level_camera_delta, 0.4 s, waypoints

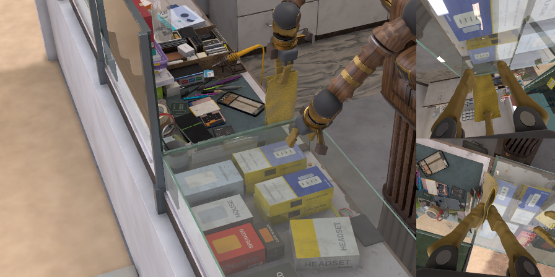R 155 1060 1658, -4 99 11, 34 12 -93, 2. L 194 1136 1477, -23 85 48, -90 0 -43, 45. Camera 1365, -3 61 79, 100 5 0

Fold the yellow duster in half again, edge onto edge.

R526539429502500500498 L500500500500500500500
